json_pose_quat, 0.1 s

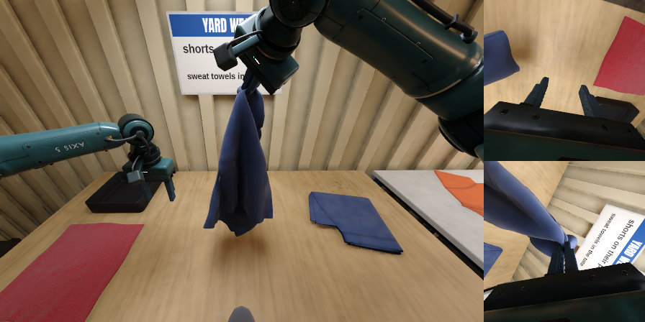R 522 -16 1368, 77 24 -60, 31 67 67, 4. L 468 241 1079, 0 1 -100, 1 100 1, 59. Base. Head 0 32. Camera 119 0 1422, 85 0 -53, 0 -100 0
{"right": {"position": [0.522, -0.016, 1.368], "rotation": [0.358, 0.302, 0.841, 0.271], "gripper": 0.004}, "left": {"position": [0.468, 0.241, 1.079], "rotation": [0.001, -0.003, -1.000, -0.003], "gripper": 0.059}, "base": [0.000, 0.000, 0.000], "head": [-0.002, 0.561]}

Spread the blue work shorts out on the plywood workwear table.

{"right": {"position": [0.519, -0.016, 1.360], "rotation": [0.337, 0.255, 0.874, 0.238], "gripper": 0.000}}
